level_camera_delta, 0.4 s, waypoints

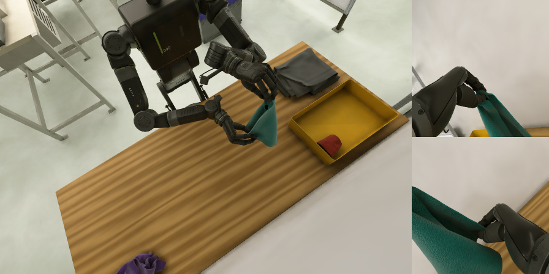R 95 727 319, 97 7 -24, -23 -15 -96, 0, tips 13 38 126, 19 52 126, 5 51 126, -12 47 122, -28 49 109. L 124 523 353, 58 64 -51, -48 77 42, 0, tips 11 -37 125, 21 -51 126, 5 -53 126, -13 -47 122, -28 -49 110. Base. Camera 1786, -12 91 40, 99 14 0

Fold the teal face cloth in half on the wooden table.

R484498498489474502500t506531486i500483493m500492496r500500500l500500500 L496502507500505500499t506472488i498517493m500509495r500500500l501500500 B500500500
